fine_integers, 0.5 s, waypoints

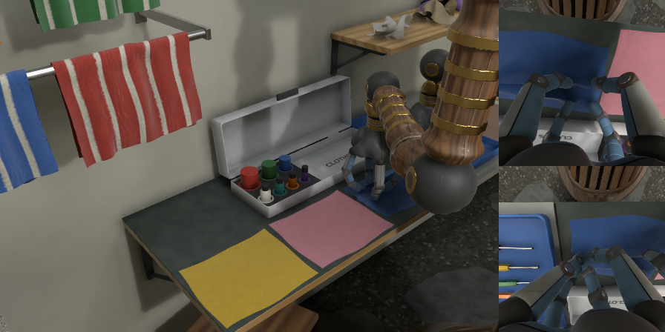R 388 -134 834, 0 0 -100, 71 70 0, 0, tips 0 -6 182, 13 0 171, 1 7 182, -11 2 173. L 412 41 815, 0 0 -100, -77 64 0, 56, tips 0 38 179, 37 0 178, 0 -37 179, -38 0 178. Base. Camera -261 929 1541, 70 -50 -52, -60 -80 -5
38830,-13372,83382,12087,28987,76,0,0,-621,18202,1312,7,17087,71,689,18249,-1142,179,17301,41174,4088,81519,13349,-28390,-4,5579,0,3795,17889,3740,-1,17833,-5,-3744,17883,-3776,-11,17842,0,0,0

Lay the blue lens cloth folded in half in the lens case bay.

38820,-13376,83385,12086,28987,76,0,0,2121,16555,312,16,16455,-15,-3013,15825,547,43,16160,41601,3819,81498,11924,-29049,-10,5554,0,3801,17883,3778,-1,17847,-5,-3804,17866,-3815,-11,17855,1,-10,-1
